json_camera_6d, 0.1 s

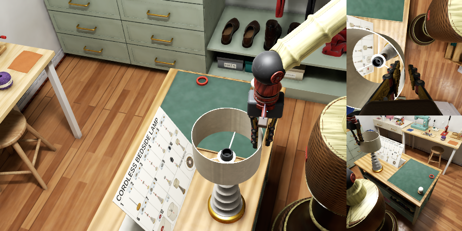R 260 69 1189, 10 67 74, 98 8 -20, 22. Base. Camera 1383, -9 -66 -75
{"arm": {"position": [0.260, 0.069, 1.189], "rotation": [0.193, -0.740, 0.644, 0.976, 0.078, -0.202], "gripper": 0.022}, "base": [0.000, 0.000, 0.000]}

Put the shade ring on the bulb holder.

{"arm": {"position": [0.258, 0.064, 1.182], "rotation": [0.175, -0.742, 0.647, 0.979, 0.064, -0.192], "gripper": 0.022}, "base": [0.000, 0.000, 0.000]}
